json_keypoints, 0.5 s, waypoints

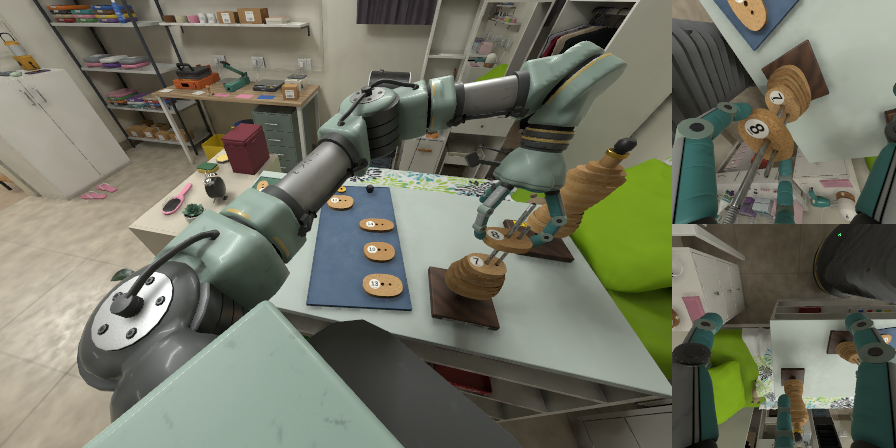R 465 -369 431, 0 0 -100, 0 100 0, 142, tips 0 -82 147, 71 41 147, -71 41 147. L 518 24 229, -23 -15 -96, 83 49 -28, 125, tips 0 112 126, 44 -24 146, -44 -23 147. Base. Head 43 45. Camera 86 54 542, 51 48 -71, 68 -73 0
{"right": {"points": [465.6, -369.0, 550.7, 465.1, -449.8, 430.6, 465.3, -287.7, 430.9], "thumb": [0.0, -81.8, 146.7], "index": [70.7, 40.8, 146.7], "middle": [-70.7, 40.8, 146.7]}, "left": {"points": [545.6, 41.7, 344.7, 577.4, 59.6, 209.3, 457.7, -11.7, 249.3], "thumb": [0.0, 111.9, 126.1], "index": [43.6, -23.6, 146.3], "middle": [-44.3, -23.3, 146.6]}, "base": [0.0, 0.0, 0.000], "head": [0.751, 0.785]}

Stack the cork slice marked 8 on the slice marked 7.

{"right": {"points": [465.3, -368.9, 550.9, 464.9, -449.8, 430.8, 464.9, -287.7, 431.0]}, "left": {"points": [552.2, 45.4, 273.3, 569.7, 54.2, 138.3, 464.5, -7.4, 183.0], "thumb": [0.0, 111.8, 126.1], "index": [29.3, -22.5, 144.3], "middle": [-29.3, -21.8, 144.6]}, "base": [0.0, 0.0, -0.001]}
